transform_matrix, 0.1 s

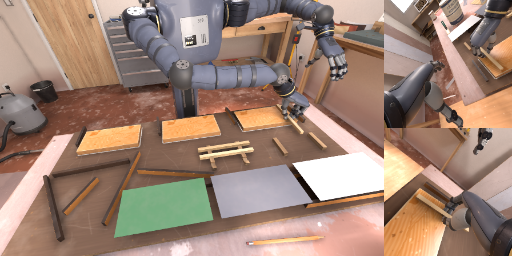R 483 253 46, 0 1 -100, 23 97 1, 10, tips 16 35 124, 23 60 125, 7 60 125, -10 42 56, -22 42 51. L 412 440 164, 0 0 -100, -98 17 0, 96, tips 15 29 113, 21 -122 114, 4 -123 115, -13 -124 111, -28 -117 92. Base. Camera 899 -302 482, -74 24 -63, 36 93 -6
right matrix: -0.974 0.228 0.001 0.483 0.228 0.974 0.005 0.253 0.000 0.006 -1.000 0.046; gripper: 0.010; thumb: 0.016 0.035 0.124; index: 0.023 0.060 0.125; middle: 0.007 0.060 0.125; ring: -0.010 0.042 0.056; little: -0.022 0.042 0.051
left matrix: -0.175 -0.985 0.000 0.412 -0.985 0.175 -0.001 0.440 0.001 0.000 -1.000 0.164; gripper: 0.096; thumb: 0.015 0.029 0.113; index: 0.021 -0.122 0.114; middle: 0.004 -0.123 0.115; ring: -0.013 -0.124 0.111; little: -0.028 -0.117 0.092
base: 0.000 0.000 0.000

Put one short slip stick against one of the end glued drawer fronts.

right matrix: -0.972 0.237 0.001 0.484 0.237 0.972 0.005 0.251 0.000 0.005 -1.000 0.052; gripper: 0.015; thumb: 0.015 0.032 0.124; index: 0.023 0.063 0.125; middle: 0.007 0.064 0.125; little: -0.021 0.041 0.051
left thumb: 0.015 0.029 0.112; index: 0.021 -0.123 0.113; middle: 0.004 -0.122 0.115; ring: -0.013 -0.123 0.111; little: -0.029 -0.119 0.090
